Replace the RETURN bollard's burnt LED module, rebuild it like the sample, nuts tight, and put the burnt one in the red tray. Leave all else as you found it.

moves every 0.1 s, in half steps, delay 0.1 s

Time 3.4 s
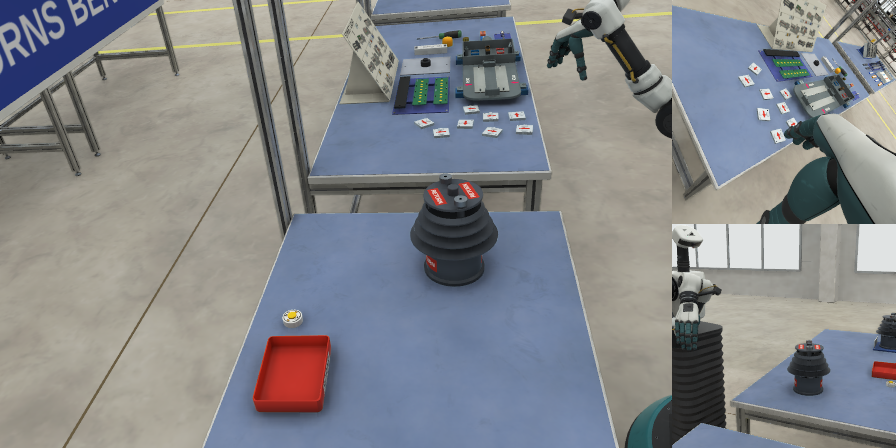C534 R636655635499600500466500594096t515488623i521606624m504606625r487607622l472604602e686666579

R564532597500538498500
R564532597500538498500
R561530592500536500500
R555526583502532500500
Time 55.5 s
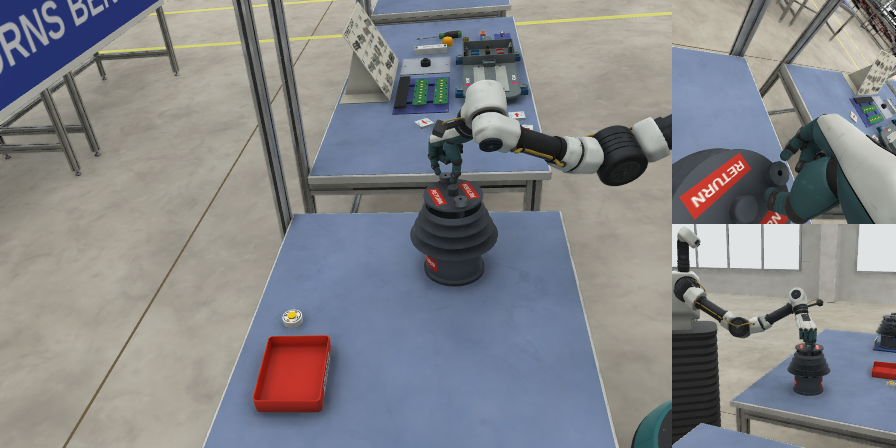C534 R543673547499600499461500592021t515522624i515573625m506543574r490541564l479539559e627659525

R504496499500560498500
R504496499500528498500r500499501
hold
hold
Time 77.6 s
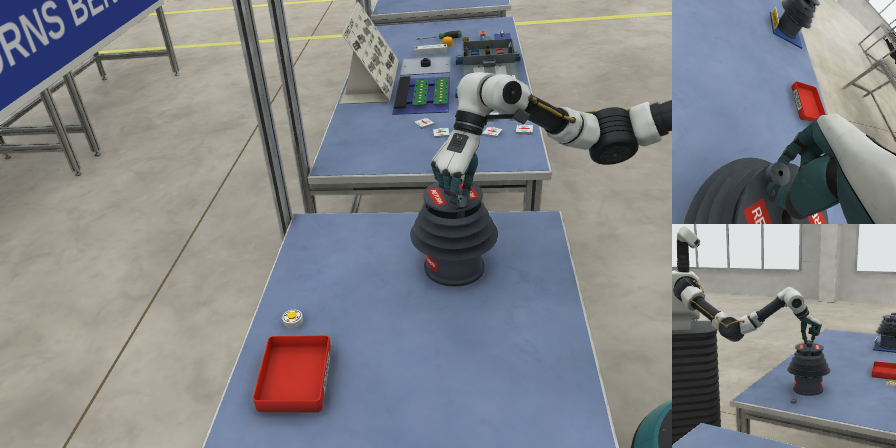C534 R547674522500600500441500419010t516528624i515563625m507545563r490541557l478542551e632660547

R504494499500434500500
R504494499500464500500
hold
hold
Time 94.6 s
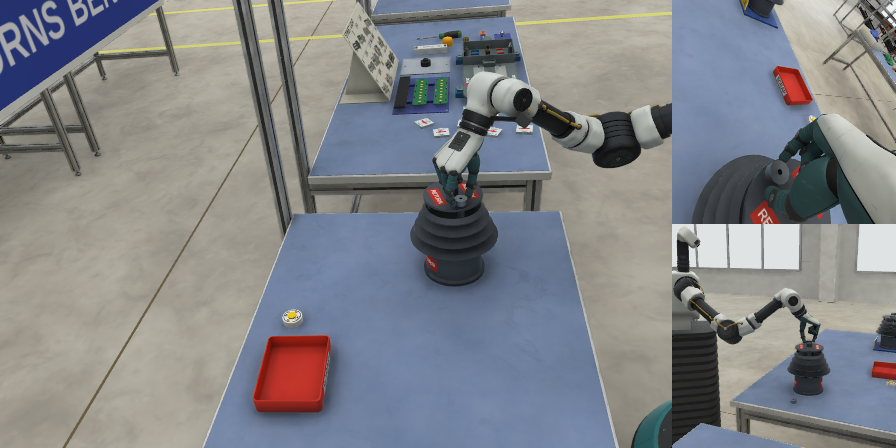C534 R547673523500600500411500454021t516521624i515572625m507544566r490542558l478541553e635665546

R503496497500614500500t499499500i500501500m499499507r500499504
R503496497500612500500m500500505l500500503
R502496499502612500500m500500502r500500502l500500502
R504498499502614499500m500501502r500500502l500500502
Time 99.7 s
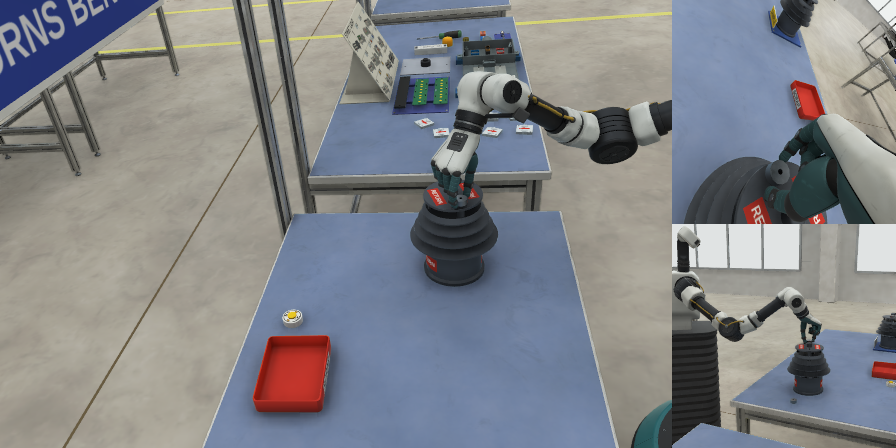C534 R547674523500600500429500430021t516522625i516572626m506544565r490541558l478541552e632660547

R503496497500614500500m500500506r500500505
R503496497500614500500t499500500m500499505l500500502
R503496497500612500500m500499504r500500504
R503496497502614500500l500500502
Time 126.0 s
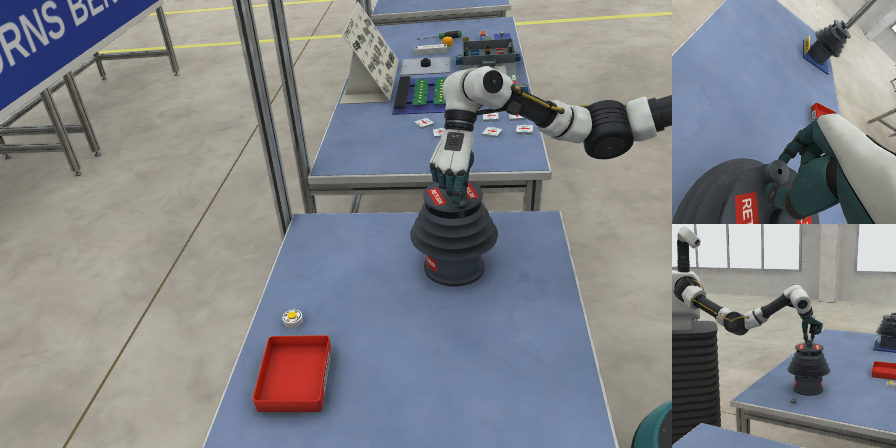C534 R547673523501600500452501412015t516526624i515567626m507545563r490542556l478542551e629656545

R505496495500610502500m500500506
R503496495500612500500i500501500m499500506l501499505
R503496497500614500500t499500500m499499505r500500502
R503496497500614500500r500500502l501499504
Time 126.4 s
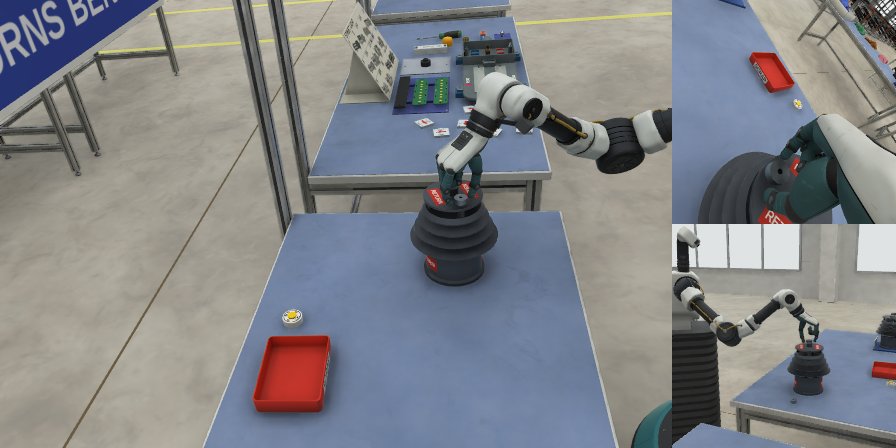C534 R547673523500600500406500467023t516521624i515574625m507544570r490541562l478540555e636667545

R503496497500614500500i500499500m500500502r500500502l500500502
R505496497500612498500r500500502
R505498497500614498500r500500502l500500501
R505498497502612499500m500500501
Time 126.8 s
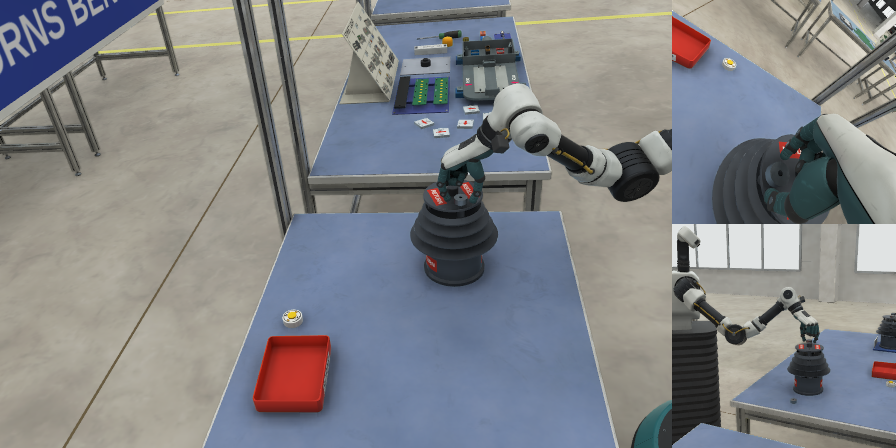C534 R547673523499600499413500550023t515521624i515574625m506544574r490540565l479539559e633670520

R503498497502612499500
R503496497503610497500
R505494497500590498500
R505494497500550498500
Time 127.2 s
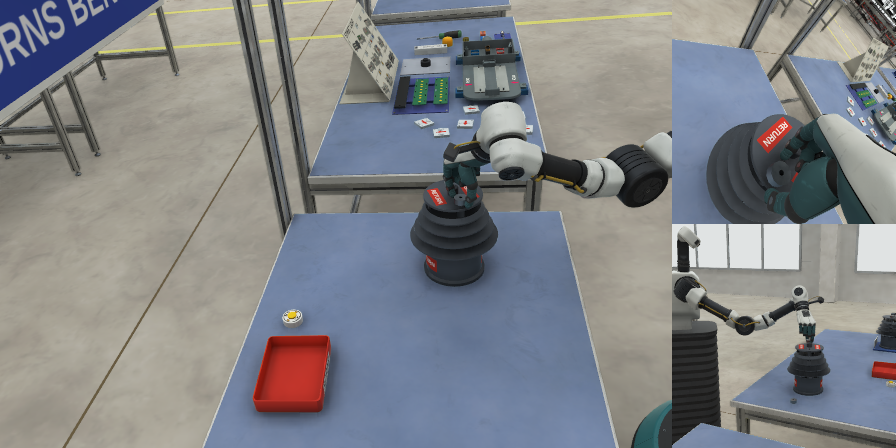C534 R547673523500600500462500592022t515521624i515573625m506543574r490540566l479539559e628661509

R506496501500518500500
hold
hold
Rt500505500i500495500
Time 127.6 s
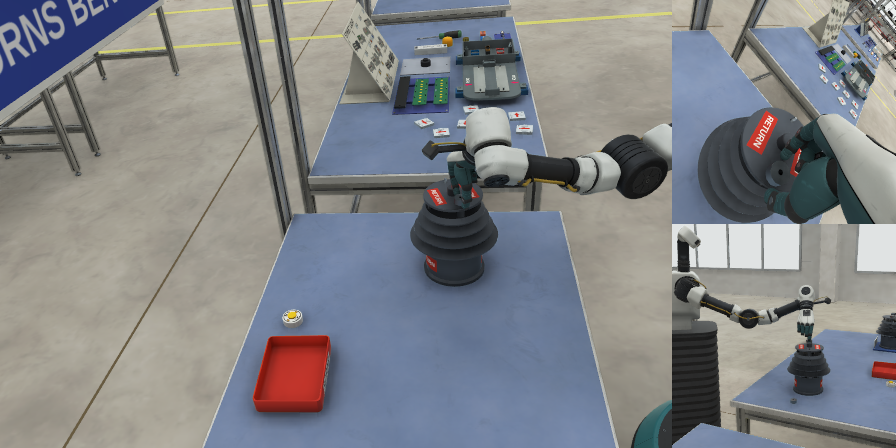C534 R547673523500600500484500599022t515521624i515573625m506543574r490540566l479539559e626655506

hold
Rt500505500i500495500
Rt500504500i500495500
Rt500504500i500495500
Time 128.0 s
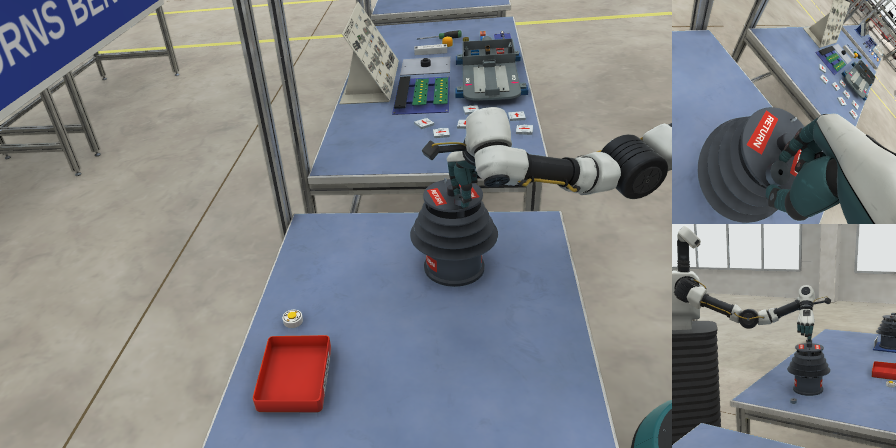C534 R547673522500600500483500599016t515525624i515569625m506543574r490540566l479539559e626655506

Rt500504500i500495500
Rt500502499i500497499
Rt501507498i501492498m500500498r500500499l500500499
Rt501512496i502487496m500500497r500500497l501500497
Rt501514496i502486496m500500497
R502496499500496500500t501514496i502486496m500500497r500500497
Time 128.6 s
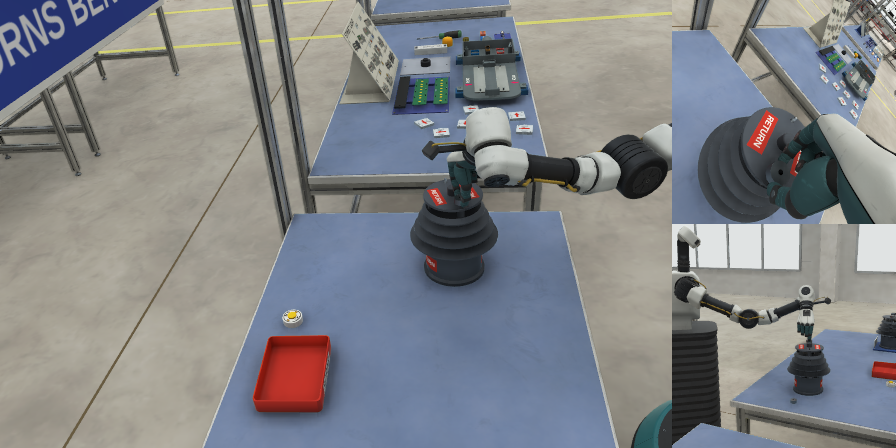C534 R547673523500600500483500599011t515528624i516565625m506544572r490540563l479539557e626655506

R502496499500466500500m500500497r500500497l501500498
R502494499500428500500m500500497l500500498
R502494500500400502500m500500497r500500497l500500498
R502494500500390502500t501513497m500500497l500500498
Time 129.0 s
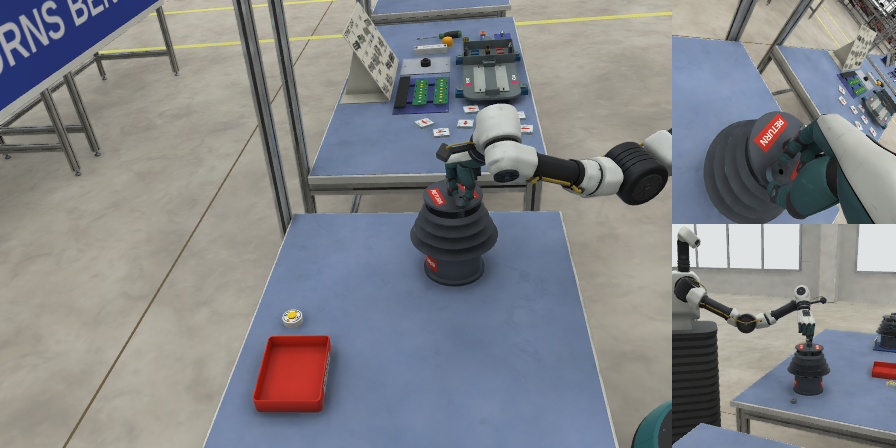C534 R547673522500600500454500589010t515529624i516565625m506544569r490540561l479539555e628660508

R502494500500386500500m500500497r500501497l500501498
R502494499500384500500
R502494499500384500500m500500497r500501498l500501498
R502494499500386502500
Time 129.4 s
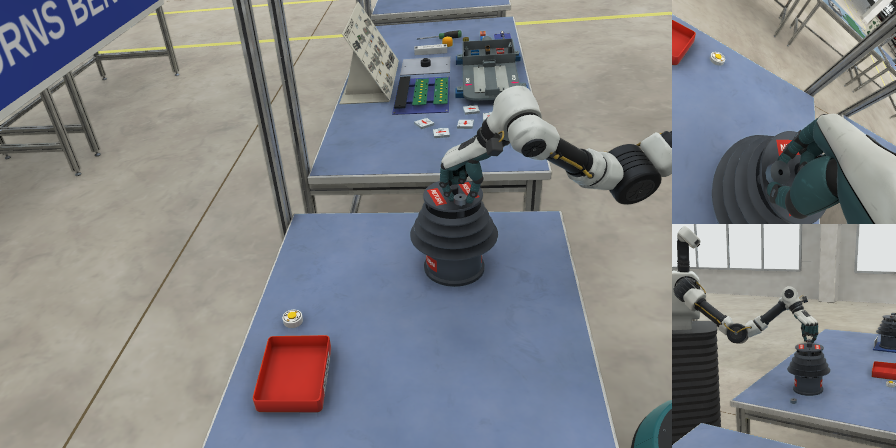C534 R547673523500600500405500532011t515529624i516565625m506544565r490541558l479540553e634671524

R502494500498384500500
R502494500498386500500t502514496m500501499r499501499l500501499
R502494500498388500500
R502494499498390500500
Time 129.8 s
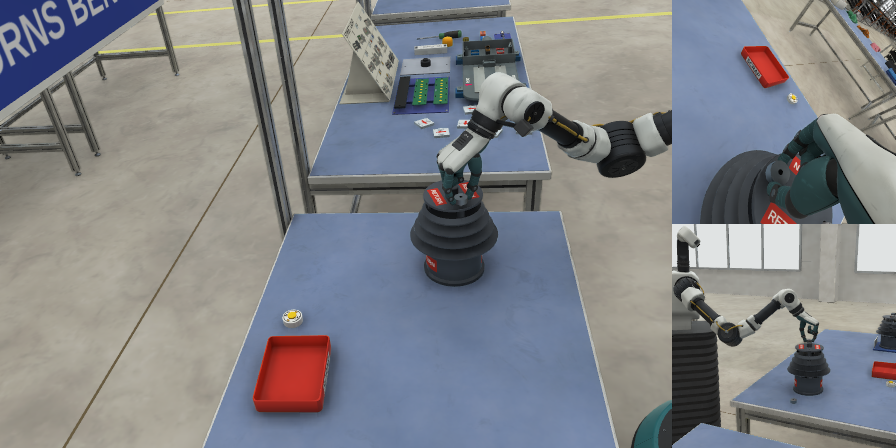C534 R547673523500600501410501457011t515529624i516565625m506544563r490542557l478541551e635667544

R502492500498394500500
R502492500498402500500
R502494499498414500500
R505494497498446500500
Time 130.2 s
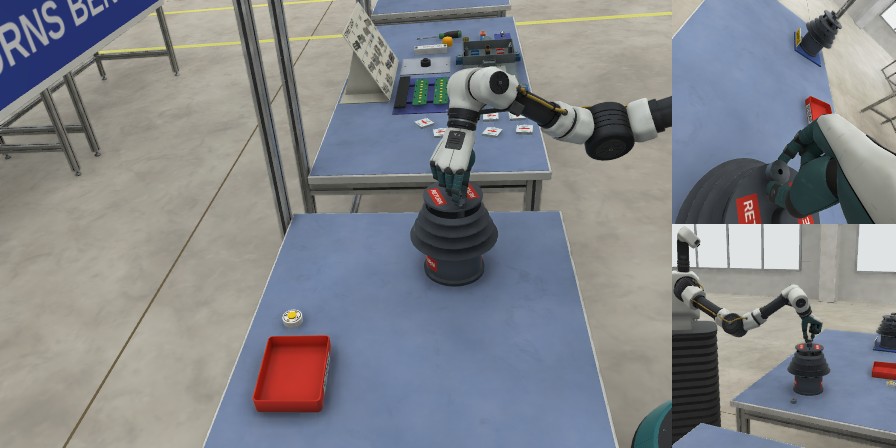C534 R547672523500600500458501409011t516529624i516565625m506545563r490542556l478542551e629655544

R504494499500476502500
hold
R506496501
hold
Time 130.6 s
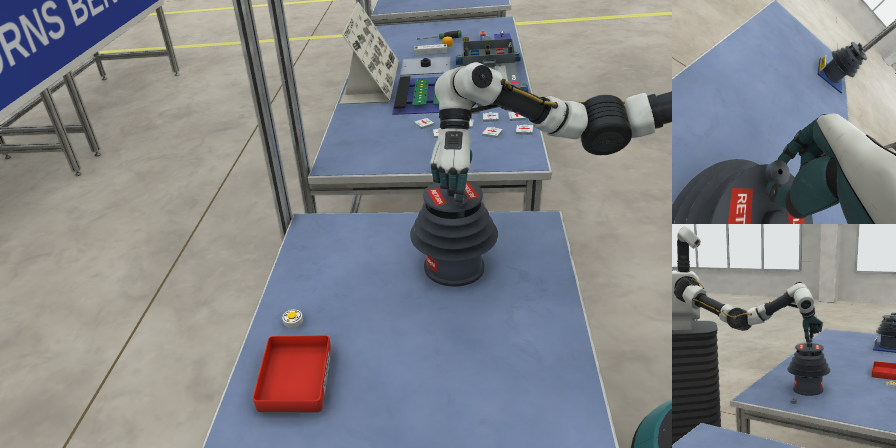C534 R547672523500600500475500403011t516529624i516565625m506545563r490542556l478542551e625649540

hold
R504492499
R504472499
R513448499
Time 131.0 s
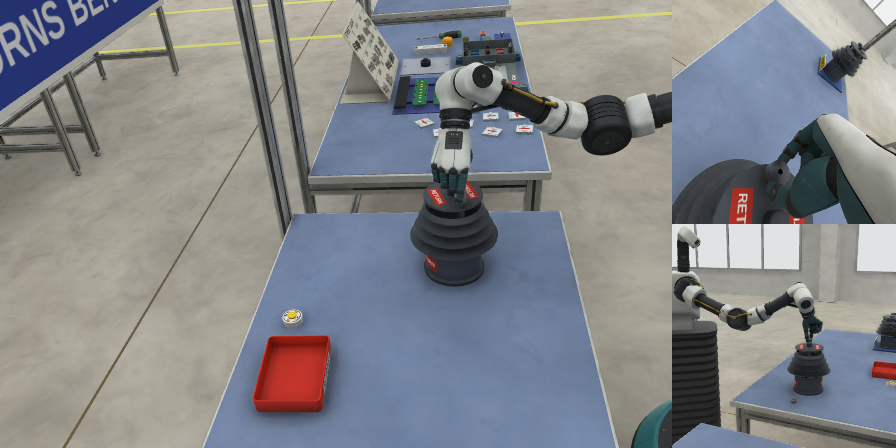C534 R547672523500600500475500403011t516529624i516565625m506545563r490542556l478542551e625649540

R537444498500498500500
R568458497500494500500
R591490497500492500500
R603520497500492500500
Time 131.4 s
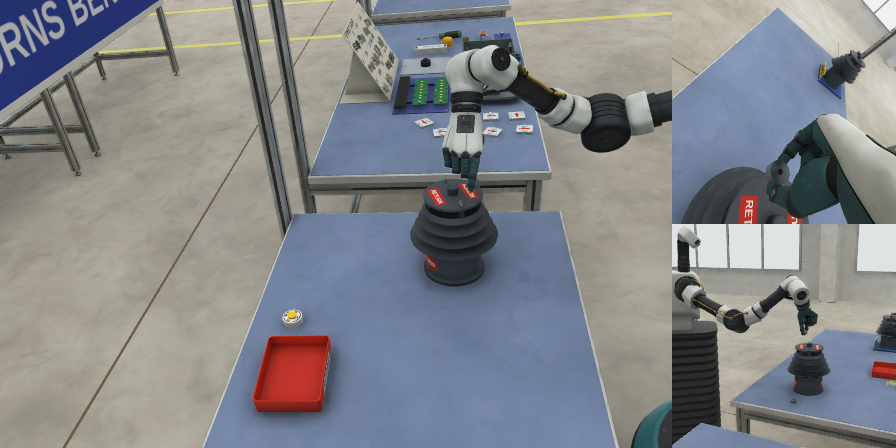C534 R555663522499600500477500403011t516529624i516565625m506545563r490542556l478542551e627651545

R602550495499492498500
R597566496499492498500t500513497r500501499
R584578493499492498500
R573588494498492500500
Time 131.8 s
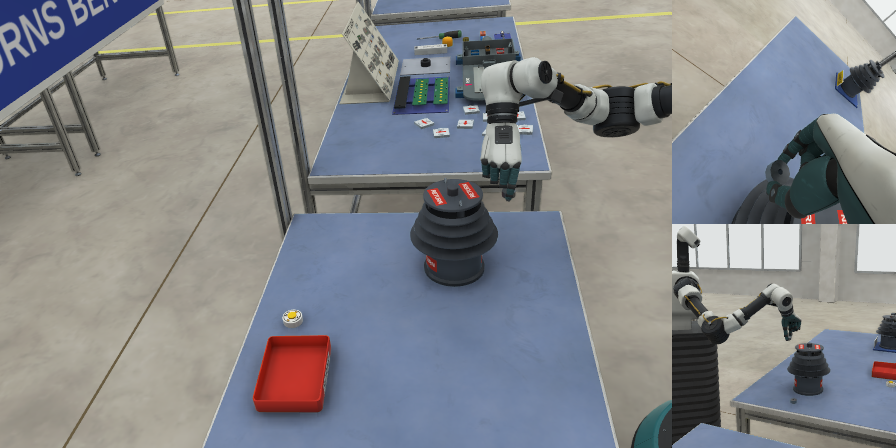C534 R574674522499600501482501402011t516529624i516565625m506545563r490542556l478542551e642656568

R559598495498490500500
R548602497498492500500
R536606496500492500500
R527608498500492500500
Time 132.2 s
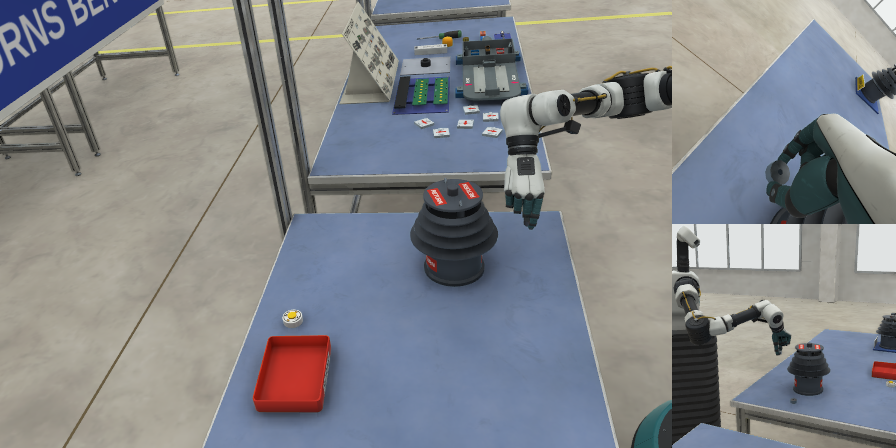C534 R585693521500600500488500401011t516529624i516565625m506545563r490543556l478542551e654654581

R519608498500492500500
R515604499500492500500
R509592498500494500500
R505576497500494500500
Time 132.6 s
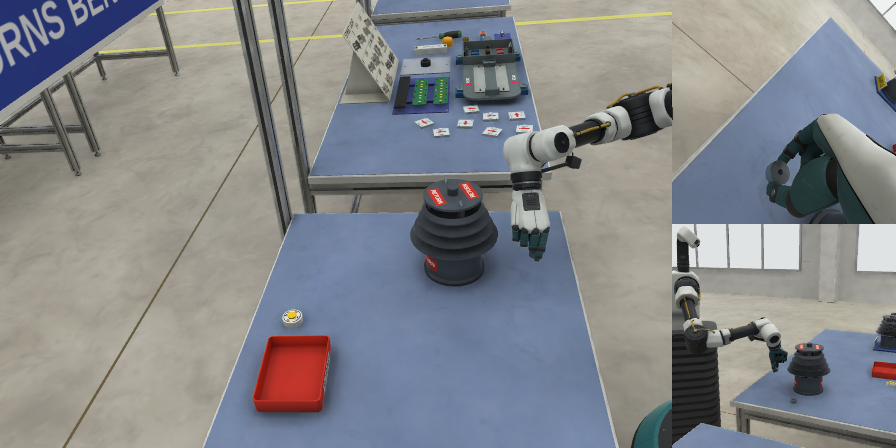C534 R588715521500600500493500400011t516529624i516565625m506545563r490543556l478542551e659665578

R503554497
R502534499
R502516499
hold
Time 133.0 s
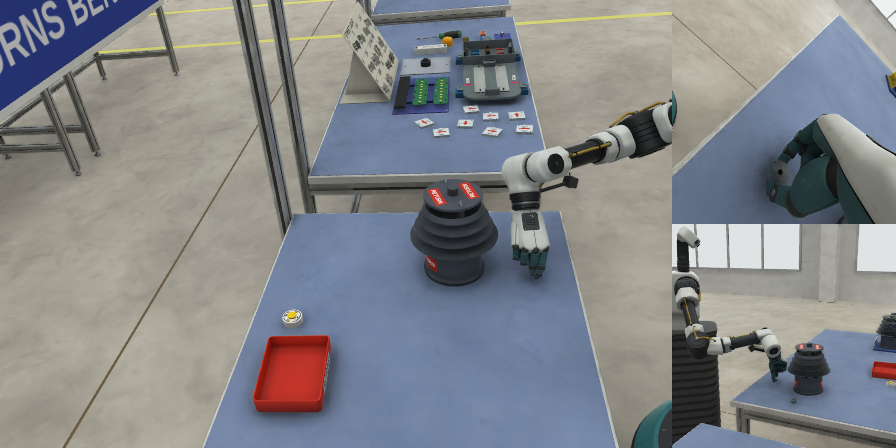C534 R588725521500600500495500400011t516529624i516565625m506545563r490543556l478542551e661674571

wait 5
Rt500510497i501490497
Rt500503499i500497499
Rt500499500i500501500
Rt500496500i500503500
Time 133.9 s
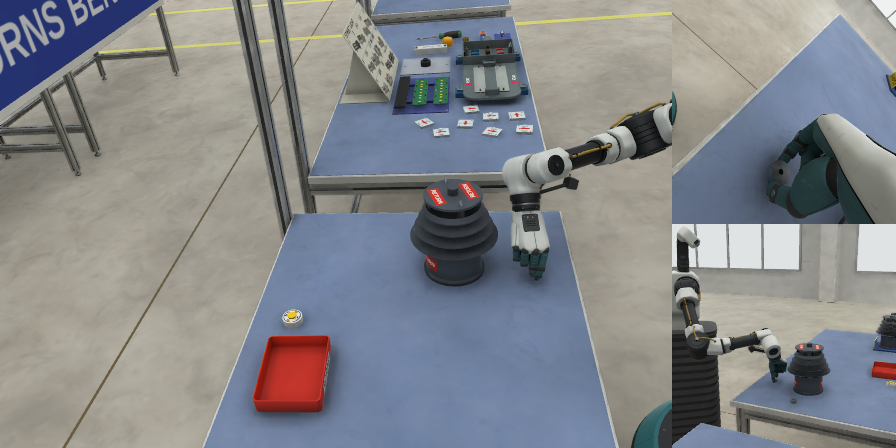C534 R588726521500600500495500400012t515528624i515566625m506545563r490543556l478542551e662674571

Rt500494500i500505500m500500501r500500501
Rt500492500i500507500m500499505r500499502l500499501
Rt500495500i500504500m500498507r500498506l501498505
Rt500498500m500498508r500499504l500499504
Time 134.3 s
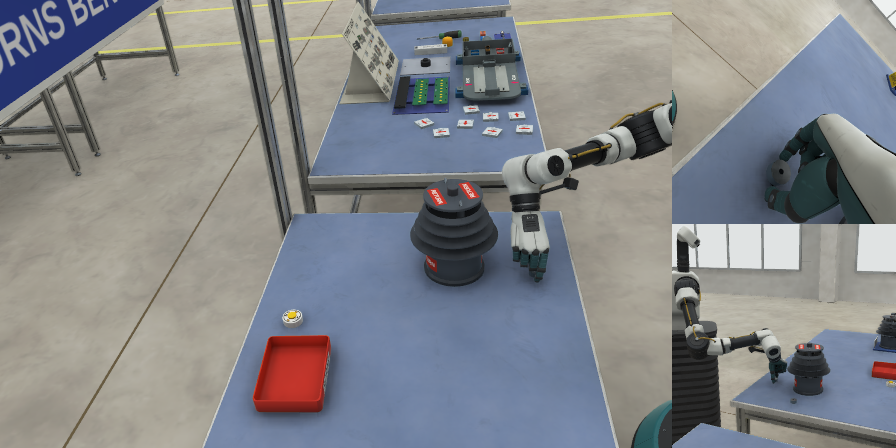C534 R588726521500600500495500400022t515521624i515572625m506544566r490542557l478541552e662675571

R500488498m500500506r500499507l501498504
R500468498500502500500m500501504l501498503
R500440502500506500500r500499504l501499503
R497414505502514500500r500500502
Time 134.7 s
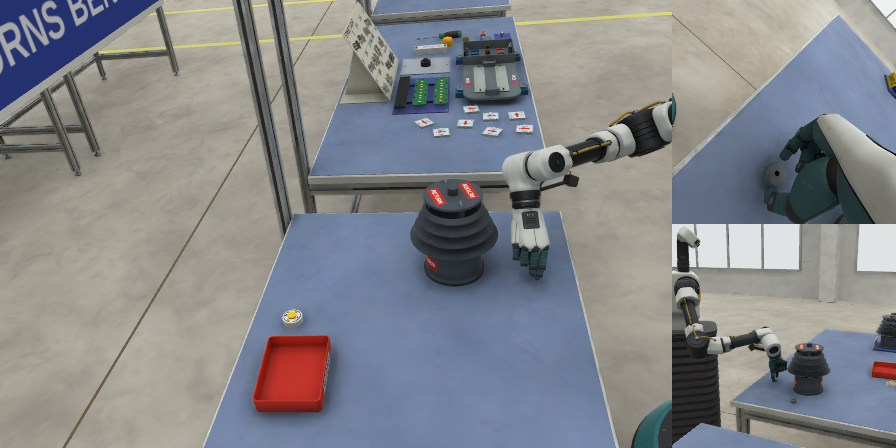C534 R588722521500600500494500400022t515521624i515573625m506543573r490540564l479538557e661673572

R492394508500524500500m500500501
R485388513500530500500l500500501
R477386521500532500500
R467392529500532500500
